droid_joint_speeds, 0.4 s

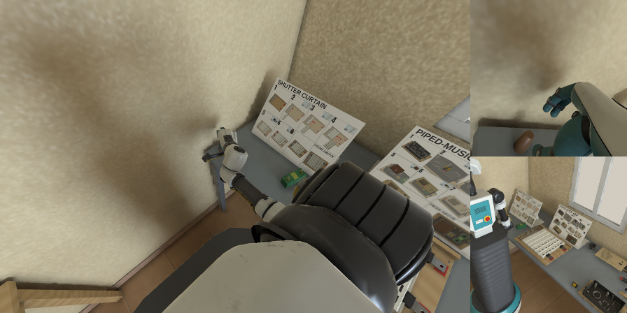R joints -2 13 84 -38 -30 64, 504 -381 874, 44 -17 -88, 76 -46 47, 49, tips 14 15 124, 24 79 125, 6 79 125, -10 40 66, -22 39 60. Torso joints 449. Base. Head -42 54. Camera 45 -53 1542, 44 -39 -81, -67 -74 0

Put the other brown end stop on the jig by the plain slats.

[0.16, 0.00, -0.01, 0.55, -0.29, -0.57, 0.61, 0.002, 0.026, -0.003, 0.000, -0.013, -0.003, 0.000, -0.013, -0.002, 0.000, 0.000, -0.003, 0.000, 0.000, 0.000, 0.000, 0.000, 0.000, 0.000, 0.00, 0.00]
